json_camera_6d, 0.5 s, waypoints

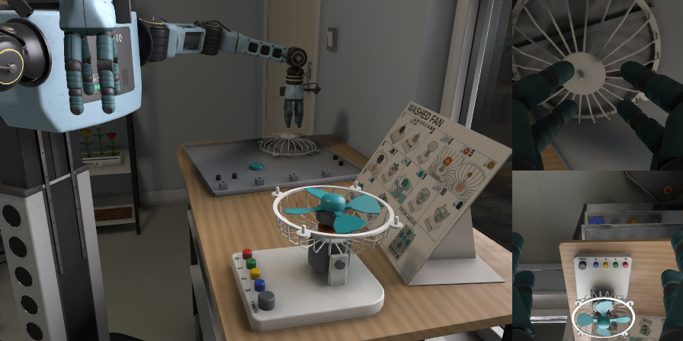R -216 -105 602, -1 94 35, -23 -34 91, 112, tips 19 -66 131, 19 66 131, -19 66 131, -19 -66 131. L 129 -171 1550, -1 94 34, 5 34 -94, 35, tips 19 25 131, 19 -26 131, -19 -26 131, -19 25 131. Base. Camera 483, 1 -94 -34
{"right": {"position": [-0.216, -0.105, 0.602], "rotation": [-0.973, 0.068, -0.222, -0.232, -0.340, 0.911], "gripper": 0.112, "thumb": [0.019, -0.066, 0.131], "index": [0.019, 0.066, 0.131], "middle": [-0.019, 0.066, 0.131], "ring": [-0.019, -0.066, 0.131]}, "left": {"position": [0.129, -0.171, 1.550], "rotation": [0.999, -0.006, 0.051, 0.050, 0.340, -0.939], "gripper": 0.035, "thumb": [0.019, 0.025, 0.131], "index": [0.019, -0.026, 0.131], "middle": [-0.019, -0.026, 0.131], "ring": [-0.019, 0.025, 0.131]}, "base": [0.000, 0.000, 0.000]}

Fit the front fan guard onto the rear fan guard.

{"right": {"position": [-0.216, -0.105, 0.603], "rotation": [-0.973, 0.072, -0.221, -0.232, -0.341, 0.911], "gripper": 0.112, "thumb": [0.019, -0.066, 0.131], "index": [0.019, 0.066, 0.131], "middle": [-0.019, 0.066, 0.131], "ring": [-0.019, -0.066, 0.131]}, "left": {"position": [0.115, -0.143, 1.580], "rotation": [0.998, -0.011, 0.068, 0.068, 0.340, -0.938], "gripper": 0.035, "thumb": [0.019, 0.025, 0.131], "index": [0.019, -0.026, 0.131], "middle": [-0.019, -0.026, 0.131], "ring": [-0.019, 0.025, 0.131]}, "base": [0.000, 0.000, 0.000]}
